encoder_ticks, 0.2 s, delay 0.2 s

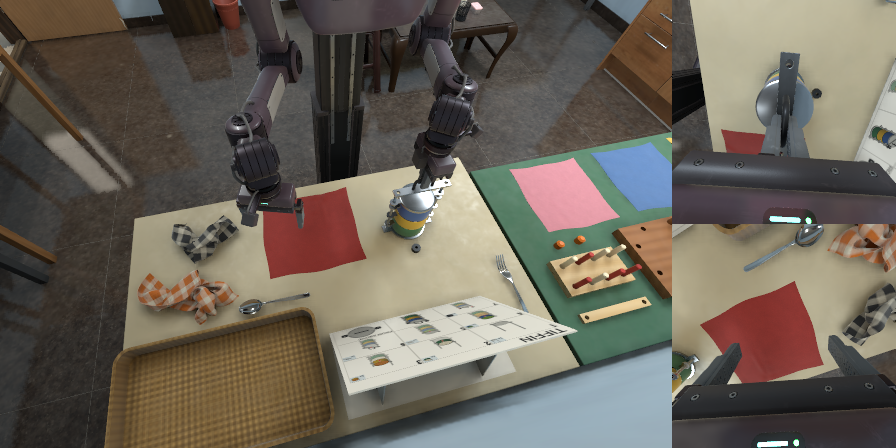R joints -15 -11 18 117 -30 -100 28, 355 -266 204, 0 0 -100, -32 -95 0, 110. L joints -18 0 -14 118 -24 -101 127, 332 114 209, 0 0 -100, 100 1 0, 7. Torso joints 944. Base. Camera 762 -223 844, -49 13 -86, 24 97 1
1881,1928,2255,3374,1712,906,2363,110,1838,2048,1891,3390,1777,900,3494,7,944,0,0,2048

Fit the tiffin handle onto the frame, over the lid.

1881,1928,2255,3373,1712,906,2363,110,1845,2051,1882,3383,1779,902,3501,0,944,0,0,2048
